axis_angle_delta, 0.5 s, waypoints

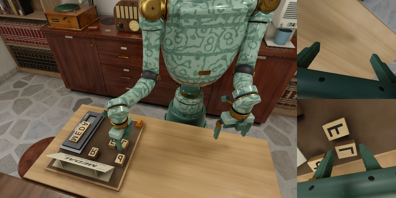R 353 -409 45, 0 0 -100, -88 47 -1, 55. L 409 45 101, 0 0 -100, 0 100 0, 110. Camera 853 -335 725, -75 7 -66, 11 99 -2

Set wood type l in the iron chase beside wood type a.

right position: 0.1 0.0 -0.8; gripper: 3.1
left position: 0.0 0.0 0.0
